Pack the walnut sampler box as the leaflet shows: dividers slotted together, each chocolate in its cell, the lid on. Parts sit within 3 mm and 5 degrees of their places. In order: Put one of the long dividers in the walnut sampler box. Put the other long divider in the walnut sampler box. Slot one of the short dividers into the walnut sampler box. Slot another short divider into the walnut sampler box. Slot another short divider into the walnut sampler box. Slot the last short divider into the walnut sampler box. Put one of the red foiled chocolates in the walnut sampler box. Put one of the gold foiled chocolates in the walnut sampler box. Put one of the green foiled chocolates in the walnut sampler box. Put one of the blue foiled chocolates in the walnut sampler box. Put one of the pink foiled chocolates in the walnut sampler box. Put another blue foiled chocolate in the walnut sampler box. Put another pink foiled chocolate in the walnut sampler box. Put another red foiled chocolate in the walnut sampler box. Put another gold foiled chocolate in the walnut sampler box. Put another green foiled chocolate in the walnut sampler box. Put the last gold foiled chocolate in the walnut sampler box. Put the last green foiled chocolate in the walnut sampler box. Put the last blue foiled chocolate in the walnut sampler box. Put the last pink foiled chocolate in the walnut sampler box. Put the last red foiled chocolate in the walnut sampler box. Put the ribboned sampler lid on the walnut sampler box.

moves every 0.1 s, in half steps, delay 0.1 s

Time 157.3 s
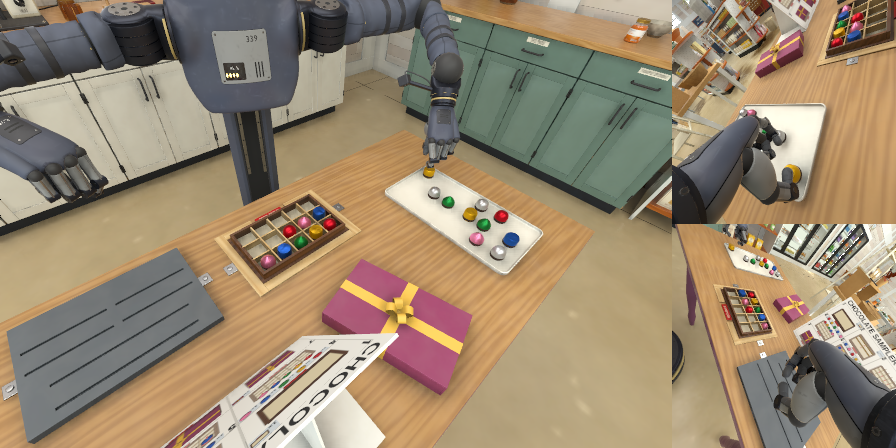C546 R408580344500600500598500481000t517535607i518558608m507543574r490540566l479539560e330559396 L567616427500600500506500600022t517479606i517427608m506456574r490460566l478461560e569552529

L514520508
hold
hold
hold
L500500500
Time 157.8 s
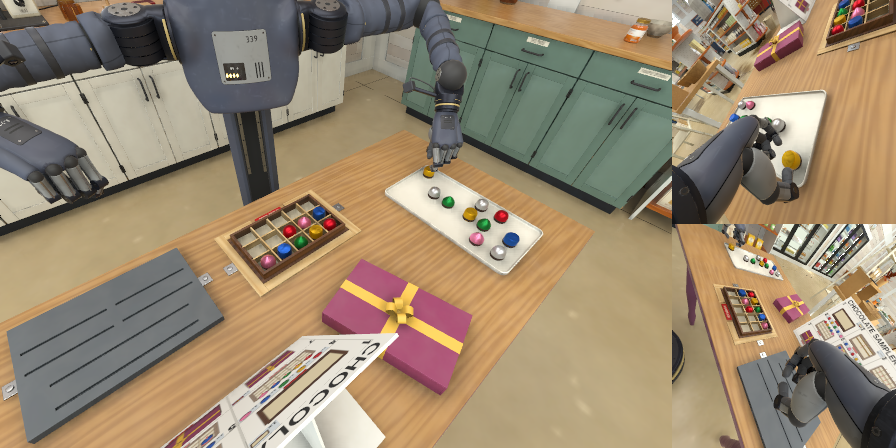C546 R408581344500600500598500481000t517535607i518558608m507543574r490540566l479539560e330559396 L570619429500600500506500600022t517479606i517427608m506456574r490460566l478461560e568552530

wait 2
L502510498
L504522496t500496500i500504500
L502526496t500495500i500505500
L502522498t501496500i501505500
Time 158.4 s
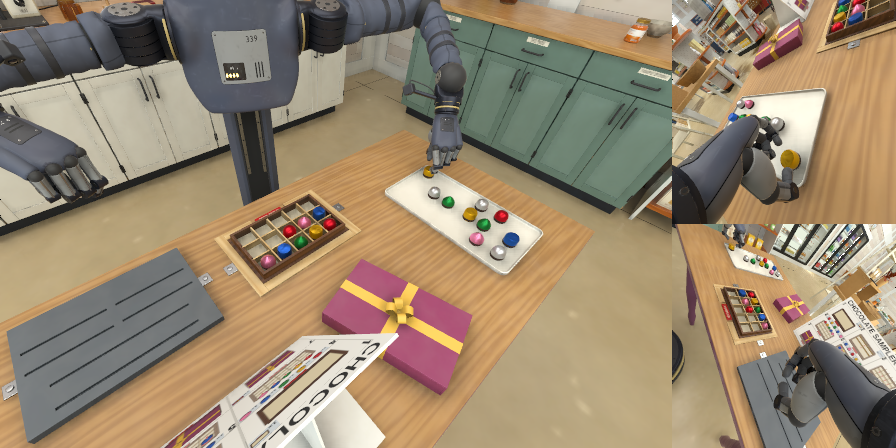C546 R408581344500600500598500481000t517535607i518558608m507543574r490540566l479539560e330559396 L571622429500600500506500600021t517478606i517428608m506456574r490460566l478461560e569552529

L500514500t501498500i501505500
Li501505500
Lt499503500i500505500
Lt499500500i500501499r500500499
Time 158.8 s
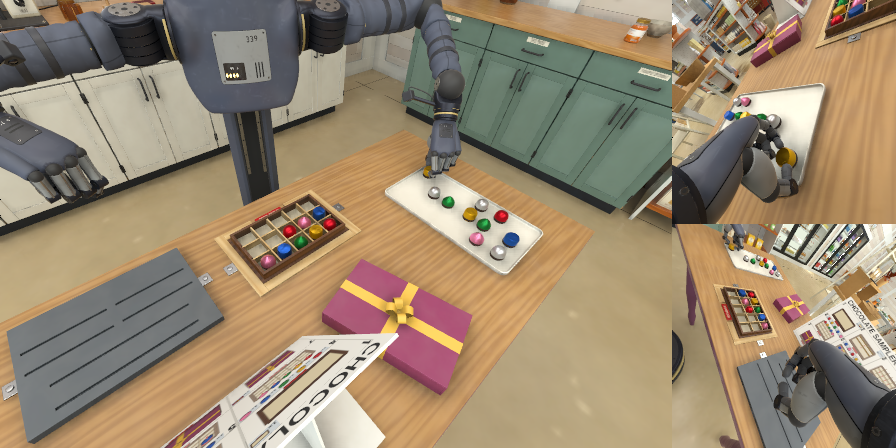C546 R408581344500600500598500481000t517535607i518558608m507543574r490540566l479539560e330559396 L571625428500600500506500600014t517474606i518434608m506457574r490460566l478461560e570552528

Lt500498499i500501498m501500497r500500497l501500497
Li500500499
Lt500496499i500503499m500500497r500500497
Lt500497500m500500497r500500497l501499498
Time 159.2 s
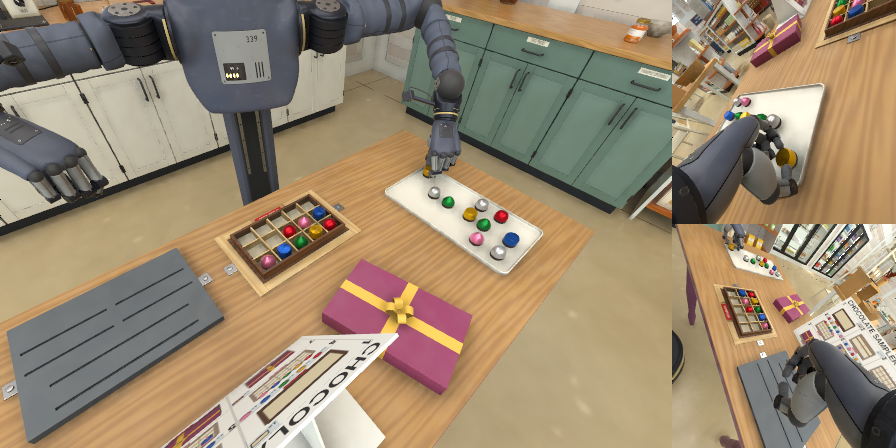C546 R408581344500600500598500481000t517535607i518558608m507543574r490540566l479539560e330559396 L571625428500600500506500600014t517474606i517434607m507456572r490460564l479461557e570552528

L500498500m500500497l500499498
L500484500t500498499m500500497r500499498l500499498
L500468500m500500497r500499498l500499498
L494454496
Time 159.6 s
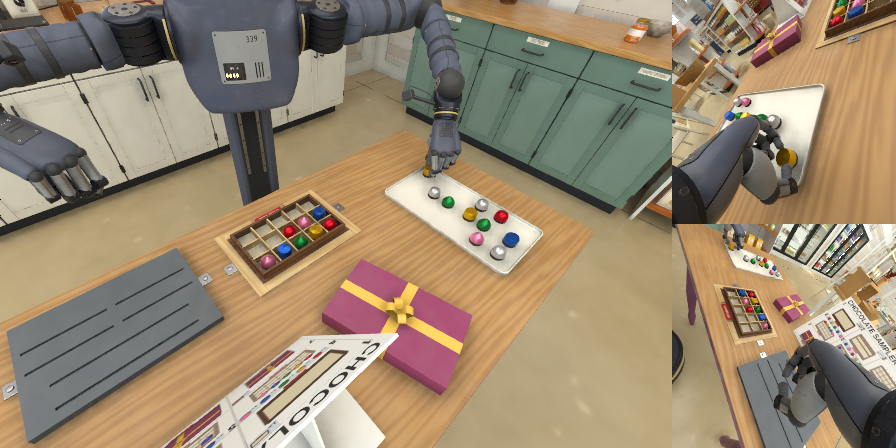C546 R408581344500600500598500481000t517535607i518558608m507543574r490540566l479539560e330559396 L571623428500600500506500600013t517474607i517434608m506456568r490460561l479460555e569552528

L484446488
L460446472
L438456459
L422474447
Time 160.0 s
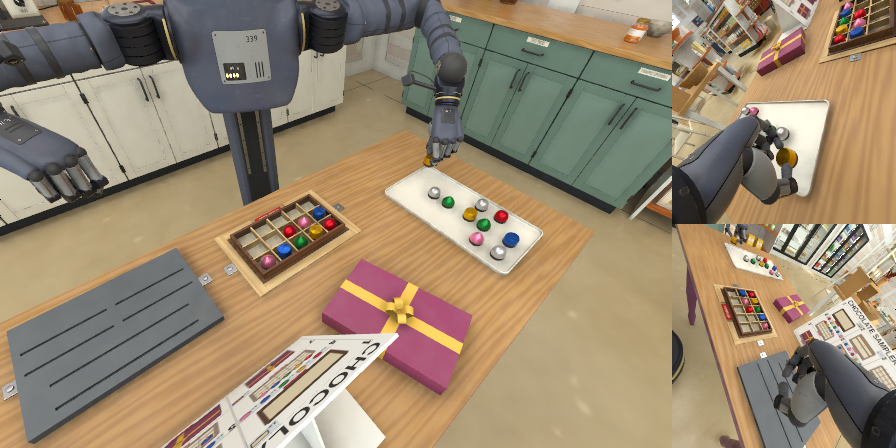C546 R408581344500600500598500481000t517535607i518558608m507543574r490540566l479539560e330559396 L567613426500600500506500600013t518473606i517434608m506456566r490459560l478459554e569552528

L413490441
L409500439
L407500439
L407500439
